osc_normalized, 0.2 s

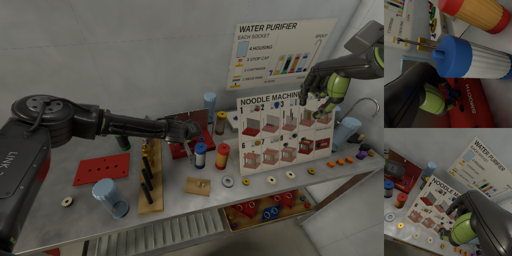R 421 -259 1178, 0 0 -100, 98 18 0, 18, tips 15 24 124, 15 71 125, 7 43 74, -10 40 66, -21 39 59. L 590 34 874, 41 29 -87, -59 80 -1, 9, tips 17 -30 124, 15 -63 125, 7 -45 62, -10 -43 56, -22 -42 51. Base. Head 2 44. Camera 106 1 1404, 72 3 -69, 4 -100 0

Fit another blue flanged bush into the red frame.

[0.000, 0.000, 0.000, 0.000, 0.000, 0.000, 0.62, 0.000, 0.000, 0.000, 0.000, 0.000, 0.000, 0.000, 0.000, 0.000, 0.000, 0.000, 0.000, 0.000, 0.000, 0.000, 0.000, 0.001, -0.020, 0.000, 0.000, 0.000, 1.00, 0.000, 0.000, 0.000, 0.000, 0.000, 0.000, 0.000, 0.000, 0.000, 0.000, 0.000, 0.000, 0.000, 0.000, 0.000, 0.000, 0.000, 0.000, 0.000, 0.000]
